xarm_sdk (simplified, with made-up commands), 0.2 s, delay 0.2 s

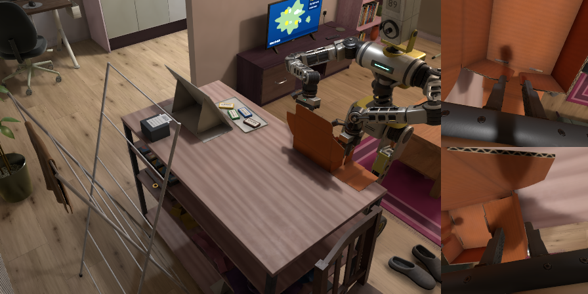R 455 -130 1008, 14 10 -98, -1 -99 -10, 35. L 442 115 941, 8 0 -100, -100 1 -8, 28. Base. Camera 1688 813 2058, -47 -62 -63, -79 61 -1
right.set_servo_cartesian([455.4, -129.7, 1008.5, -173.9, -8.2, -1.3])
right.set_gripper_position(272)
left.set_servo_cartesian([442.3, 114.7, 941.0, -175.4, 0.0, -90.4])
left.set_gripper_position(215)
base.move(0.0, 0.0, 0.0)

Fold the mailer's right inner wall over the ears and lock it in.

right.set_servo_cartesian([456.3, -117.6, 974.3, -179.9, -8.4, -0.6])
right.set_gripper_position(518)
left.set_servo_cartesian([441.5, 115.2, 929.7, -176.1, 0.0, -90.5])
left.set_gripper_position(228)
base.move(-0.1, 0.0, 0.0)
